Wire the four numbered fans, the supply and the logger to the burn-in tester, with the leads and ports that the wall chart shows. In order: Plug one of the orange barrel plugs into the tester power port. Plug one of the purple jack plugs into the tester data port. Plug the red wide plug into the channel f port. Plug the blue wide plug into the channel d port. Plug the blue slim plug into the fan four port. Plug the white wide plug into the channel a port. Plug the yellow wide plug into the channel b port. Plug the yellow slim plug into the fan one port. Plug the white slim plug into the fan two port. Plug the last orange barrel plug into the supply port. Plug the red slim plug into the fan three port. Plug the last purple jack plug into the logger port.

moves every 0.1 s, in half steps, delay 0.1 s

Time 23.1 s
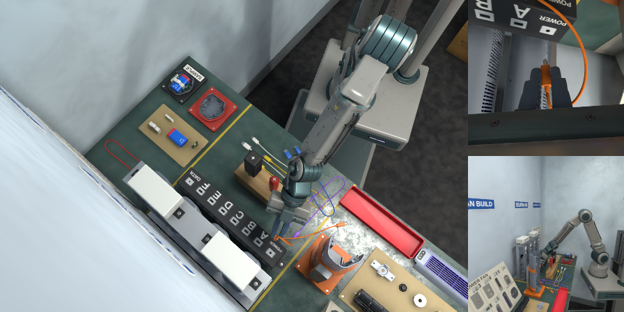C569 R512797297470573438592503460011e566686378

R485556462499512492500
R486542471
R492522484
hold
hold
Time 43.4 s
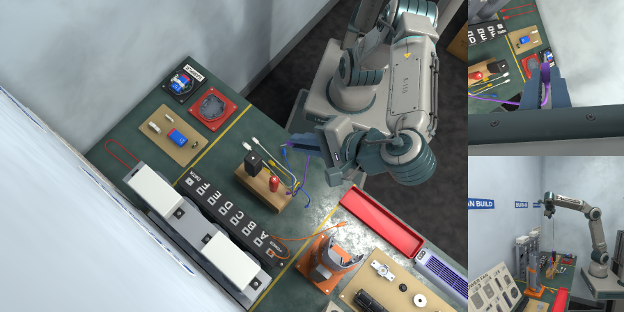C569 R518691329432564536466428561010e577679391

R525416479
R500500500
R475584521
R483564517
R509470494
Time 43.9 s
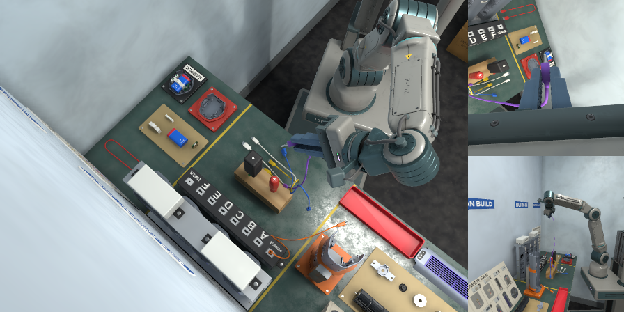C569 R517694330432563537466428561010e577679392

R527404475
R513462489
R484556513
R473592525
R493528510
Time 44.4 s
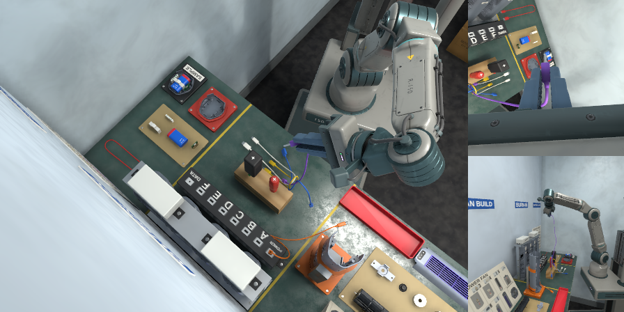C569 R517693330432563537466428561010e577679391

R514466490
R515458489
R504482498
hold
hold
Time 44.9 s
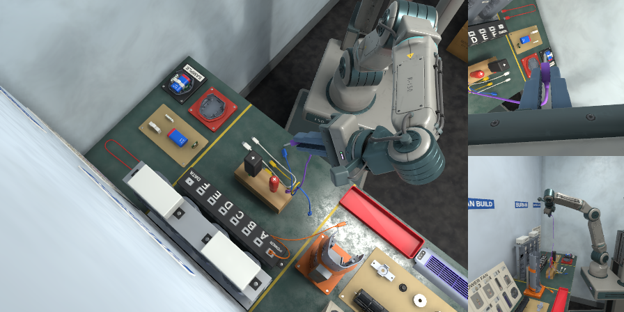C569 R519688328432564536466429561010e577680389

hold
hold
hold
hold
hold
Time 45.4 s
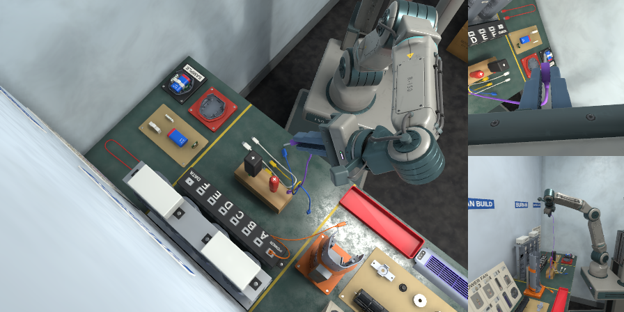C569 R519688328432564536466428561010e577680389

hold
hold
hold
hold
hold
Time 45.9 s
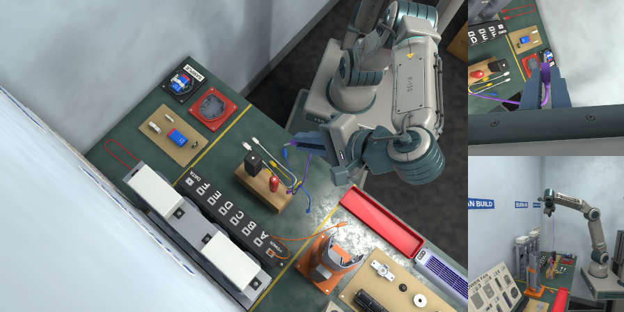C569 R519688328432564536466428561010e577680389

hold
hold
hold
hold
hold
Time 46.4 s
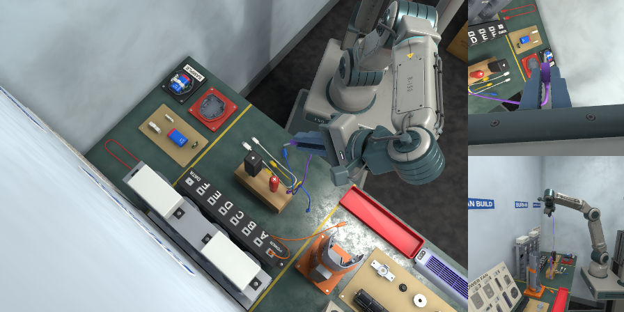C569 R519688328432564536466428561010e577680389

R507458490496494502500
R513430482492488504500
R501476491491486506500
R483556507493486507500
R483550510492488504500
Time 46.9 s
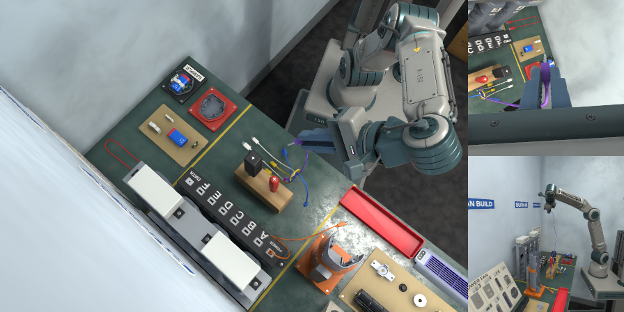C569 R518688327426562526463430561010e577679393

R509460491490488503500
R526396474490488503500
R512452484491488506500
R484542506491488506500
R483548510494488505500
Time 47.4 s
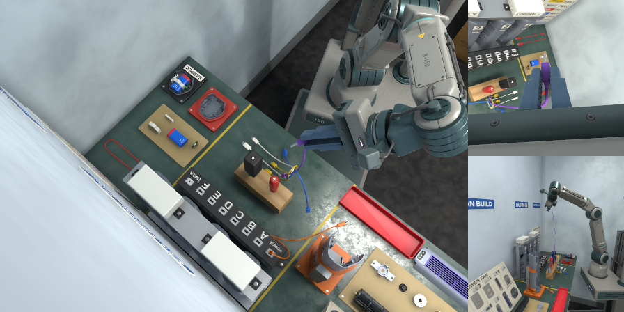C569 R520680325422561515460434563010e578677398

R507466493493490503500
R526398474493492503500
R512448486
R486544510499498502500
R485550514
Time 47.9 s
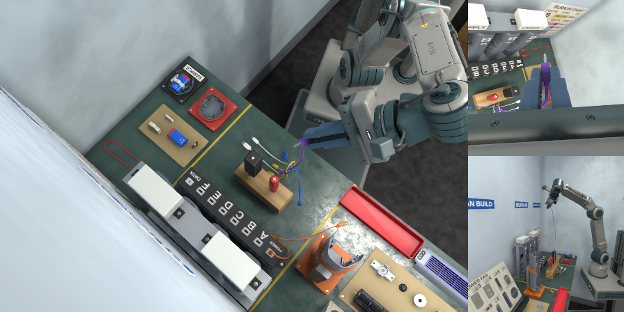C569 R520676323420560507457435563010e578677399

R506476499
R518440486
hold
R499492502
hold
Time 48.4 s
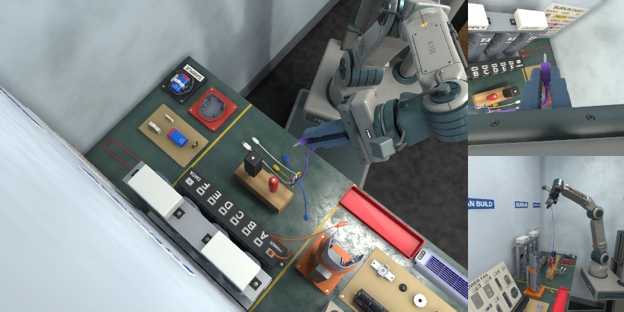C569 R521671323420560507457436563010e578678396

hold
hold
hold
hold
hold
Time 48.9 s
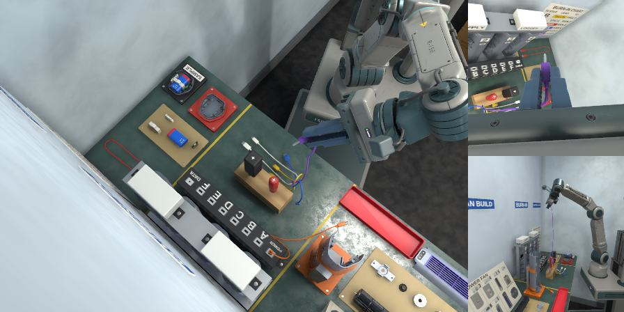C569 R522671323420560507457436563010e578678396

hold
hold
hold
hold
hold
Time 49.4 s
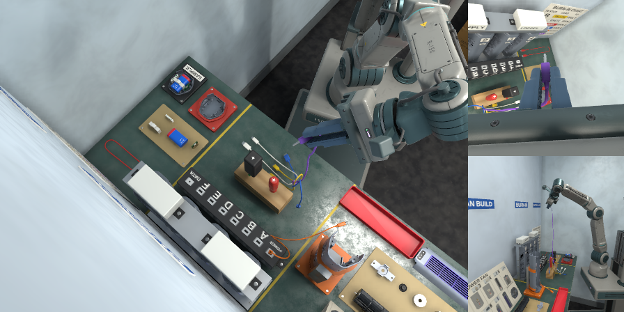C569 R522671323420560507457436563010e578678396

hold
hold
hold
hold
hold
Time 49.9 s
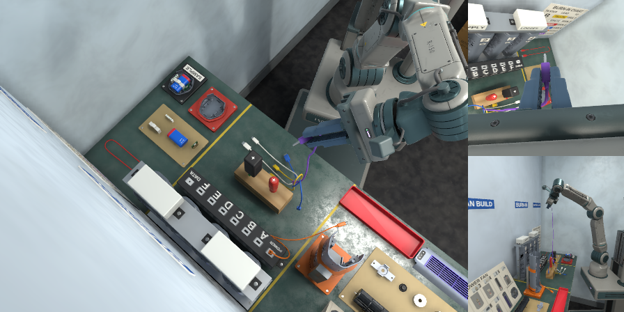C569 R522671323420560507457436563010e578678396

hold
hold
hold
hold
hold
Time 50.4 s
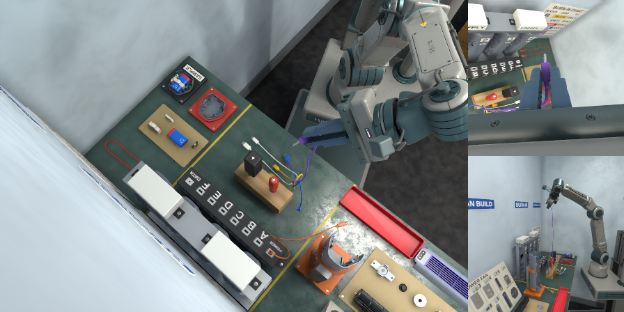C569 R522671323420560507457436563010e578678396

R510458493493498503500
R518428488488498504500
R507464497485498504500
R486534512488498506500
R474574526489496505500
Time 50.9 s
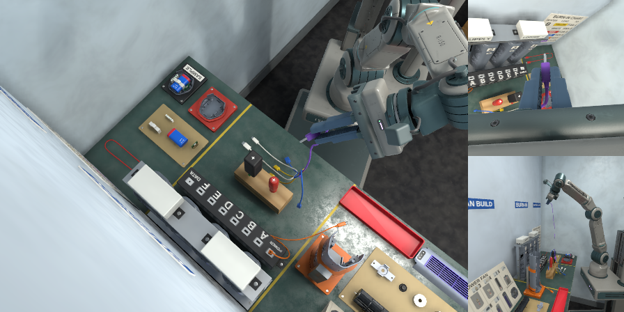C569 R522666322418558501458440568010e578677397

R488534516489496502500
R512462494489496502500
R528404478489498502500
R523416485490498503500e513514440
R500488503493498503500
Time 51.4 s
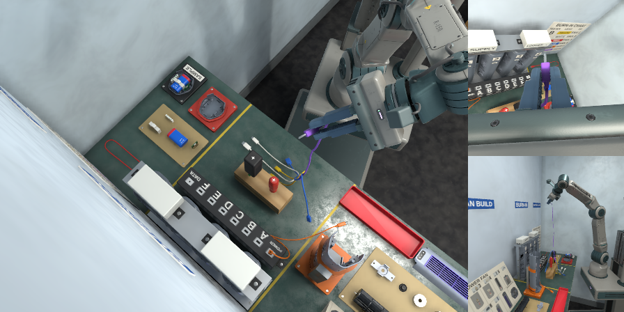C569 R524658321417556493457446572010e579677397

R480556520495498504500
R479560527
R500496507
R519444491
R517452490
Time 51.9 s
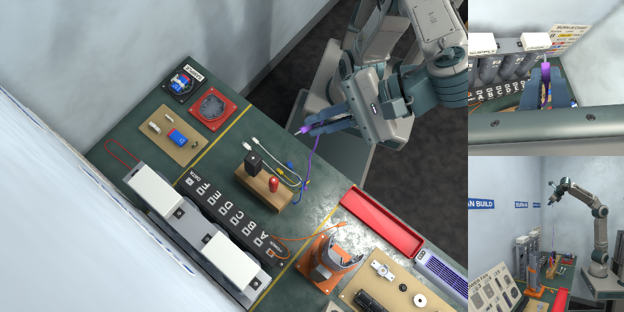C569 R524659323417555491457447573010e579676404

hold
R498498503
hold
hold
hold
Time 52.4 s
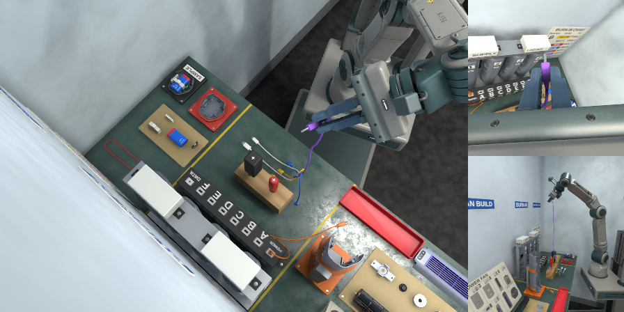C569 R524658323417555491457447573010e579676402

hold
hold
hold
hold
hold
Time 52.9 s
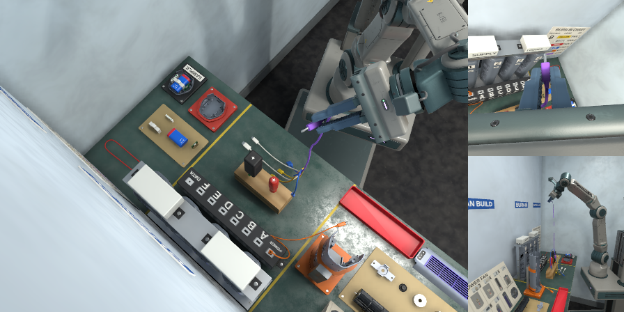C569 R524658324417555491457447573010e579676402

hold
hold
hold
hold
hold
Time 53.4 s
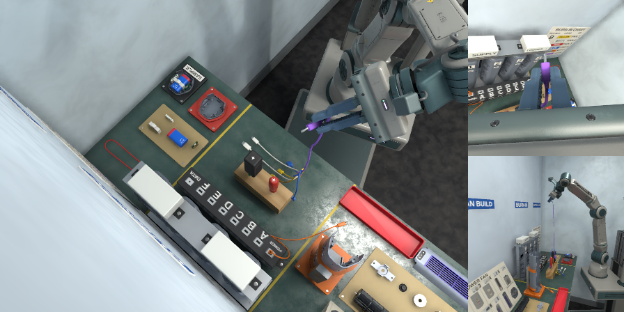C569 R524658324417555491457447573010e579676402

hold
hold
hold
hold
hold
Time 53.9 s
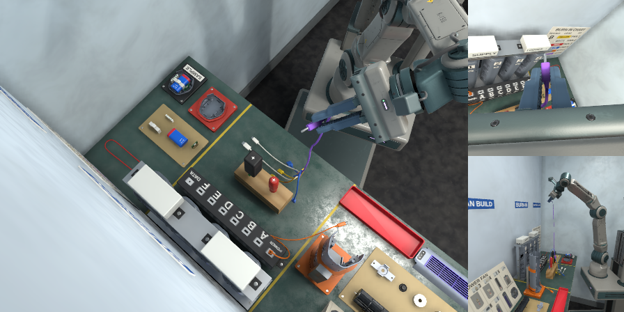C569 R524658324417555491457447573010e579676402

hold
hold
hold
hold
hold
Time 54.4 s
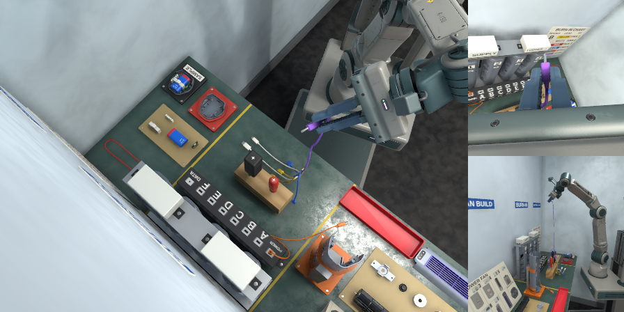C569 R524658324417555491457447573010e579676402

hold
hold
R487552508
R480592515499498502500
R491554509
R513472492
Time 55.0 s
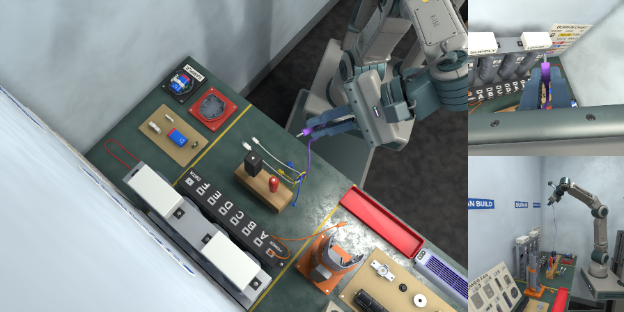C569 R521670326416554491458446573010e578675412

R529426474
R527420475500500500500
R524418480
R516452487499500502500
R500514497
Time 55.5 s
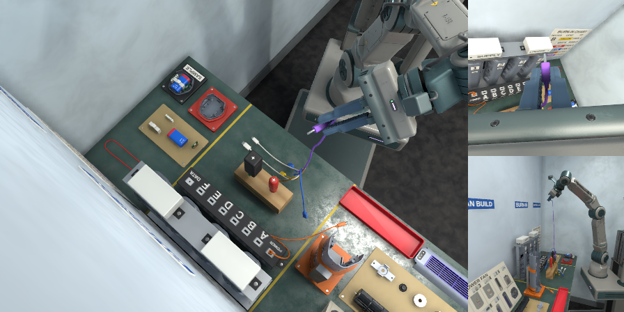C569 R528652320417555490456447573010e580679392

R482562514
R478580521
R481584513498498499500
R487570508
R500512503
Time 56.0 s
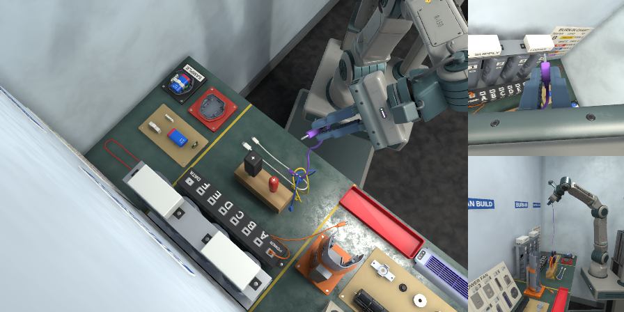C569 R524668323416553489457447573010e578675410

R515454489
R526424477500500500500
R526422477
R524420480
R516454487
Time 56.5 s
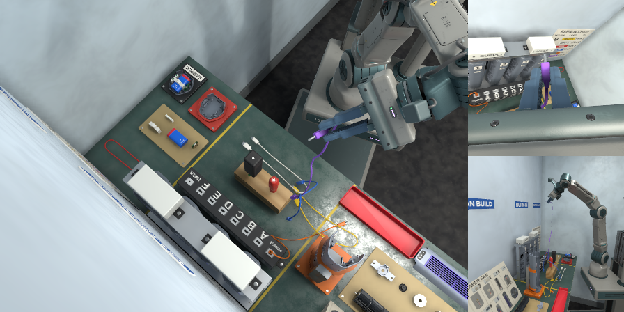C569 R529654319417554489456448573010e580678394

R500514497
R484560513
R478576521499498502500
R481580516
R487572511
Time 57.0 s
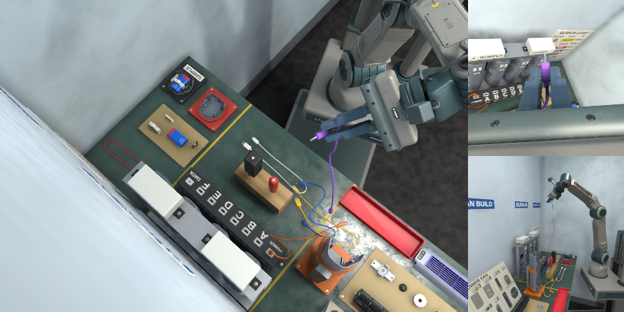C569 R526666321416552488457447573010e579675407

R499522502
R513466489
R524432480
R525428479
R523426482500500500500
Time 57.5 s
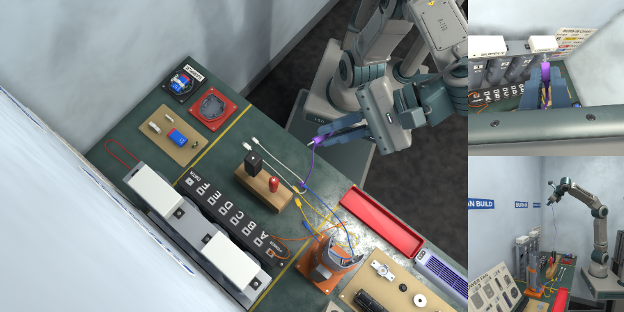C569 R529660319416553488456448573010e580677400

R520434482
R509480491
R496534499
R490546510
hold
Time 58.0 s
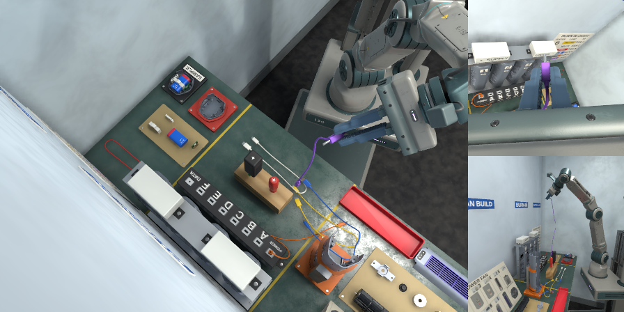C569 R530657317416553488457447573010e581678396

R501506498
hold
hold
hold
hold
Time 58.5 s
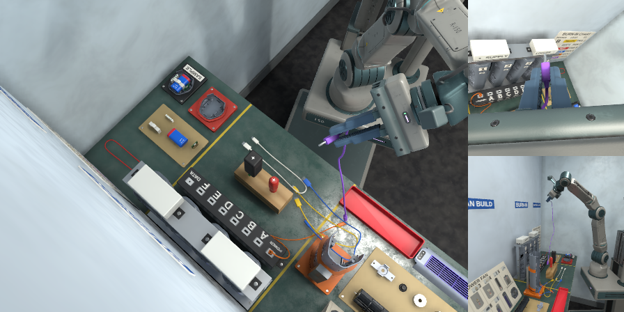C569 R531658317416553488456448573010e581677397

hold
hold
hold
hold
hold
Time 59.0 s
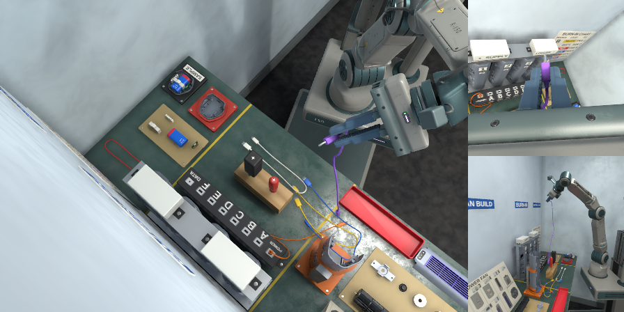C569 R531658317416553488456448573010e581677397

hold
hold
hold
hold
hold
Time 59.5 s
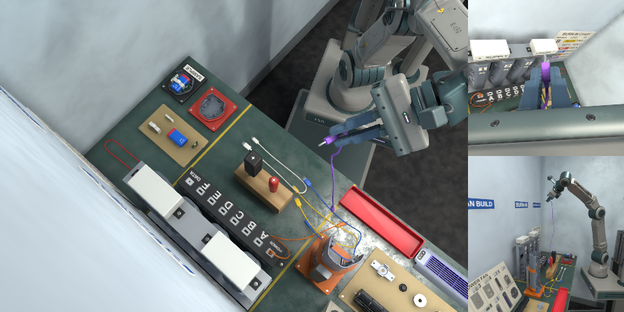C569 R531658317416553488456448573010e581677397

hold
hold
hold
hold
hold
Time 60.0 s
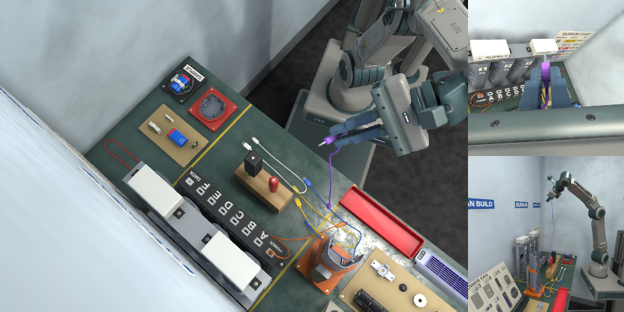C569 R531658317416553488456447573010e581677397

hold
hold
hold
hold
hold
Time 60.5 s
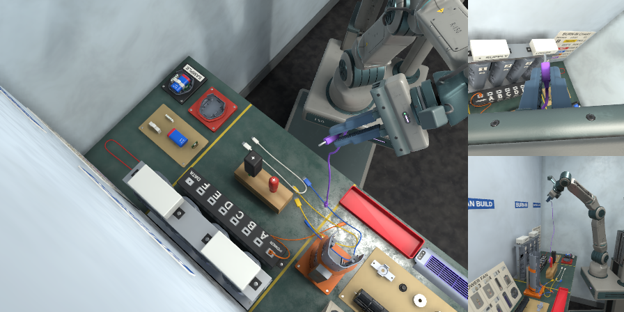C569 R531658317416553488456447573010e581677397

hold
hold
hold
hold
hold
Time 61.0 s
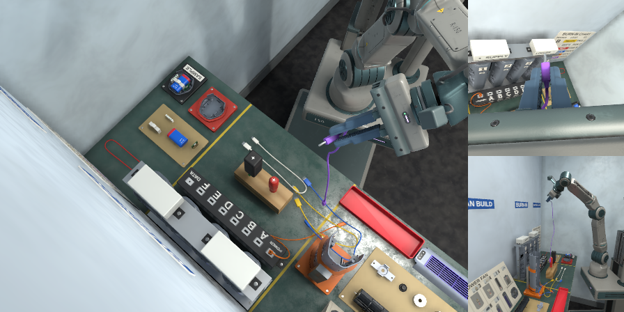C569 R531658317416553488456447573010e581677397

hold
hold
hold
hold
hold
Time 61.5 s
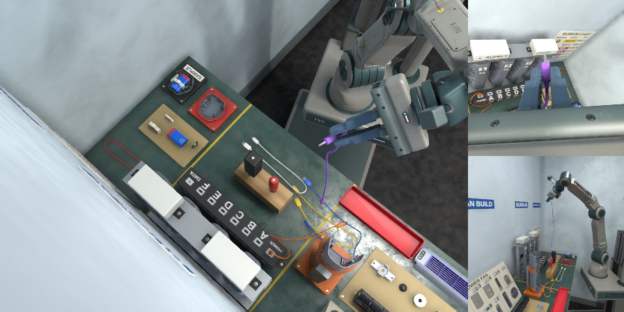C569 R531658317416553488456447573010e581677397

hold
hold
hold
hold
hold
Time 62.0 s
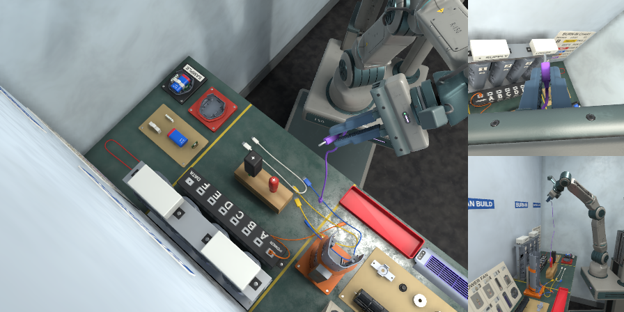C569 R531658317416553488456447573010e581677397

hold
hold
hold
hold
hold
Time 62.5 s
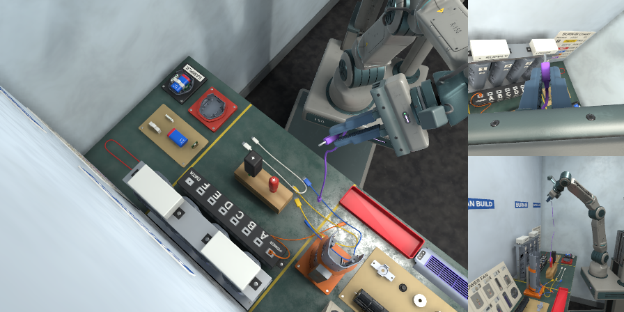C569 R531658317416553488456447573010e581677397

hold
hold
hold
hold
hold
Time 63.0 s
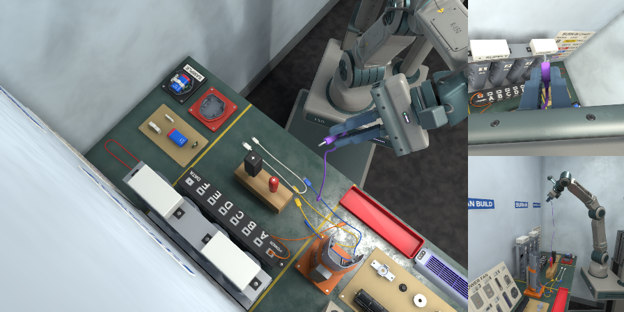C569 R531658317416553488456447573010e581677397

hold
hold
hold
hold
hold
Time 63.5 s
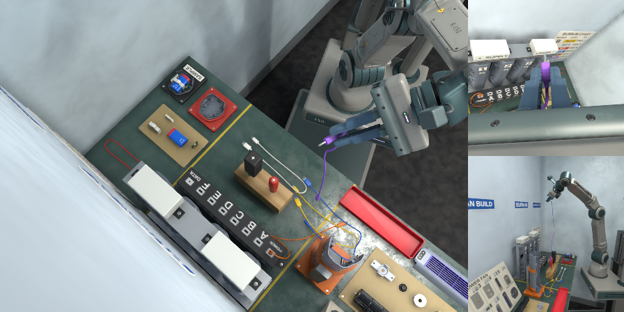C569 R531658317416553488456447573010e581677397

R498504503497504498500
R497506508492508494500
R494508513489510492500
R494508515487512491500
R494510515487512491500
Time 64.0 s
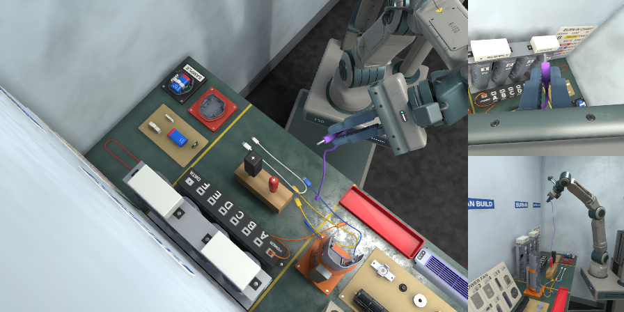C569 R530659319418556489458453578010e580677398

R494512515487514491500
R492514519485518487500
R491518523482522484500
R489524526481524482500
R488526531480526480500
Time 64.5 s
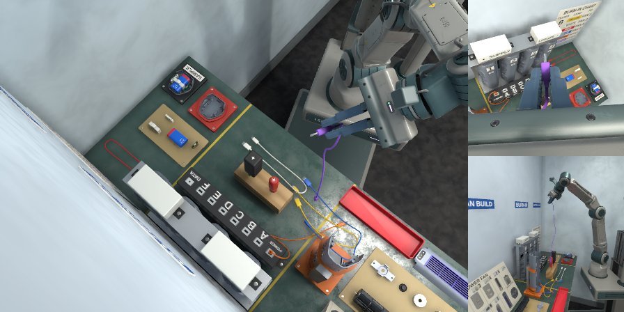C569 R528663323423563494467469589010e579677400

R488530533481528479500
R490532532481530479500
R490536532483530478500
R490536532485530477500
R491538533485530477500
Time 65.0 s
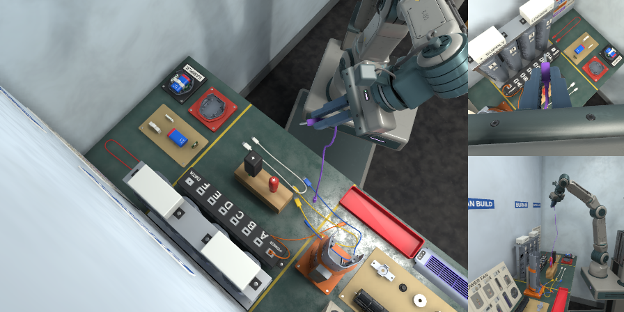C569 R525671331435576500487488598010e577676404

R493538534485532477500
R494540535487532476500
R492542536490532476500
R492542536491530474500
R494540535491530474500
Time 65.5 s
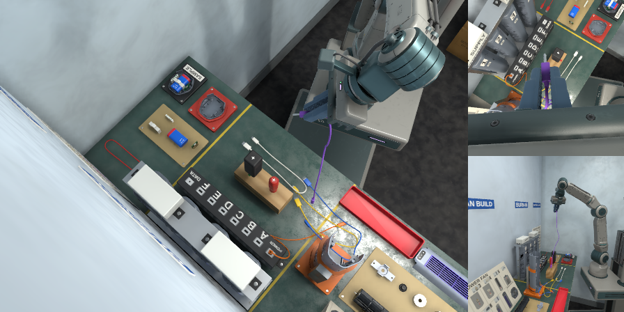C569 R523681340452588507514499599010e575675409

R496536537490532476500
R497536535490532476500
R497532535489530475500
R497532535489530475500
R498528533489532475500
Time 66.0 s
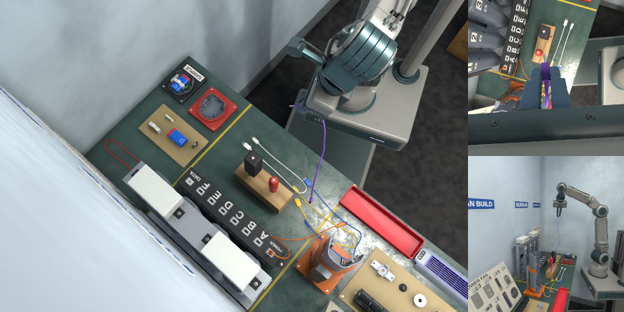C569 R522690349475596509540502592010e574675414

R498524533490532476500
R497520532489530475500
R498518533487530476500
R498514533487532476500
R500512532487532476500
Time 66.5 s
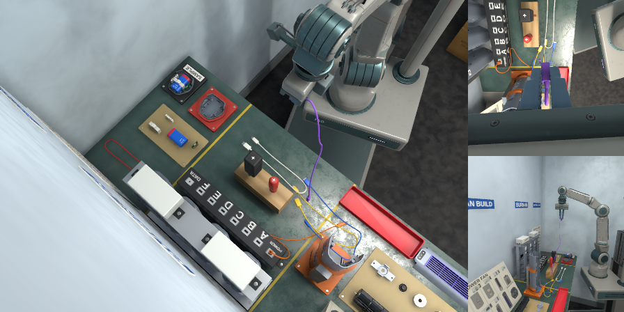C569 R522696358500600502566499575010e573674419

R498508530486530478500
R498506530485530477500
R498500530483530478500e498500533
R496498529483530478500
R496494529482530477500
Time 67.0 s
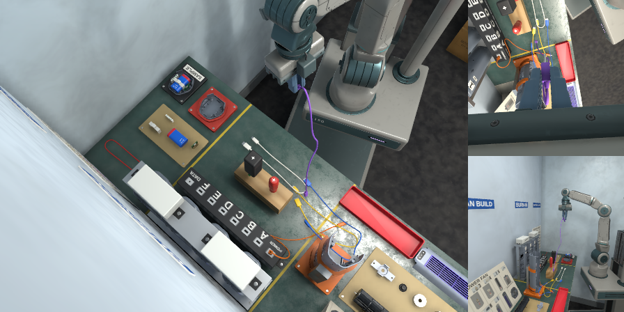C569 R521697366517598486583493556010e573674427

R497492532482530477500
R495488531481530479500
R494484533480530480500
R493482534480530480500
R491478533480528480500
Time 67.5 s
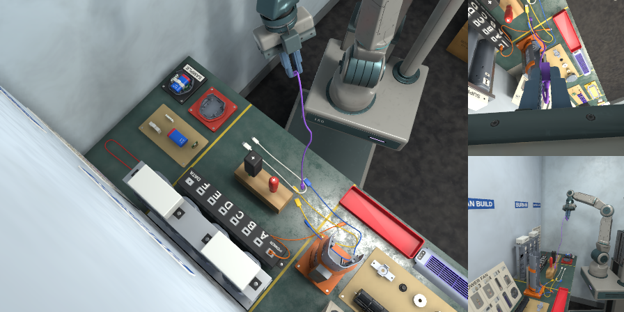C569 R519694374528589464593484534010e575675435

R491476533478528479500
R490476535477528481500
R489474539476528483500
R487470540476528483500
R487470540476528483500
